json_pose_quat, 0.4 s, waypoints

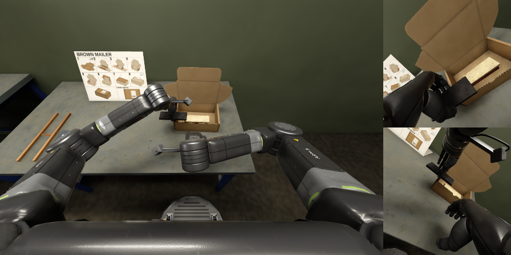R 320 3 128, 0 0 -100, 100 -6 0, 63, tips 15 8 124, 21 85 125, 4 86 125, -13 86 121, -27 88 109. L 519 94 133, 0 0 -100, -100 7 0, 45, tips 15 -16 124, 21 -76 126, 4 -76 125, -12 -75 122, -27 -71 109. Base. Head 0 52. Camera 80 1 616, 59 0 -80, 0 -100 0
{"right": {"position": [0.320, 0.003, 0.128], "rotation": [0.001, -0.727, -0.686, 0.000], "gripper": 0.063, "thumb": [0.015, 0.008, 0.124], "index": [0.021, 0.085, 0.125], "middle": [0.004, 0.086, 0.125], "ring": [-0.013, 0.086, 0.121], "little": [-0.027, 0.088, 0.109]}, "left": {"position": [0.519, 0.094, 0.133], "rotation": [0.000, 0.682, -0.732, -0.002], "gripper": 0.045, "thumb": [0.015, -0.016, 0.124], "index": [0.021, -0.076, 0.126], "middle": [0.004, -0.076, 0.125], "ring": [-0.012, -0.075, 0.122], "little": [-0.027, -0.071, 0.109]}, "base": [0.000, 0.000, 0.000], "head": [0.000, 0.908]}

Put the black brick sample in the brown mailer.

{"right": {"position": [0.319, 0.003, 0.128], "rotation": [0.001, -0.727, -0.687, -0.001], "index": [0.021, 0.086, 0.125]}, "left": {"position": [0.568, -0.031, 0.112], "rotation": [0.001, 0.685, -0.729, -0.002], "gripper": 0.030, "thumb": [0.015, -0.038, 0.120], "index": [0.021, -0.064, 0.123], "middle": [0.004, -0.069, 0.123], "ring": [-0.012, -0.073, 0.121]}, "head": [-0.002, 0.907]}
